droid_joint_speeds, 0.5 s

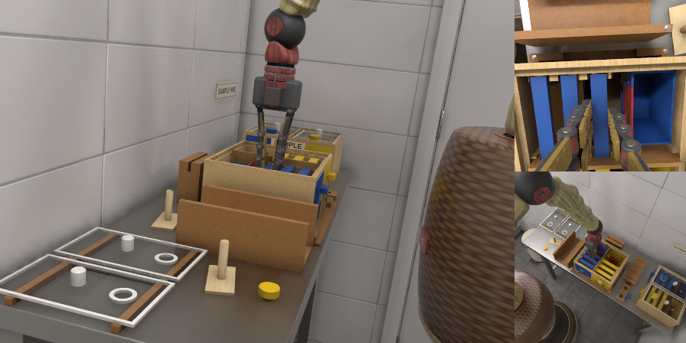R joints 25 21 35 98 0 26 -109, 494 -217 119, 0 0 -100, 99 -11 0, 19. Torso joints 388. Base. Camera 384 802 349, 13 -96 -24, -98 -15 11

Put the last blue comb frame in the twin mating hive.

[0.00, -0.01, 0.00, 0.00, 0.01, 0.01, 0.00, 0.74, 0.000, 0.000, 0.000, 0.000]
